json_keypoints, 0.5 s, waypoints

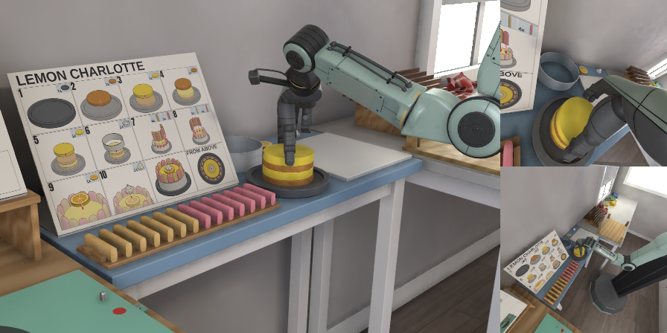R 459 -356 80, 0 0 -100, 0 -100 0, 115, tips 20 -12 148, 31 124 149, 8 124 150, -14 50 72. Base. Camera 548 978 486, -1 -95 -32, -100 0 2
{"arm": {"points": [458.7, -356.7, 199.6, 459.0, -288.9, 79.7, 458.4, -424.1, 79.5], "thumb": [19.8, -11.6, 147.9], "index": [31.0, 123.9, 149.5], "middle": [8.1, 124.2, 150.1], "ring": [-13.6, 49.8, 72.0]}, "base": [0.0, 0.0, 0.000]}

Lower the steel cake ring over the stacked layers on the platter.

{"arm": {"points": [458.6, -356.7, 220.5, 458.9, -288.9, 100.6, 458.3, -424.1, 100.4], "thumb": [19.9, -12.2, 147.7], "index": [30.9, 124.3, 150.0], "middle": [8.0, 125.2, 150.0], "ring": [-13.6, 48.3, 79.6]}, "base": [-0.1, 0.0, 0.000]}
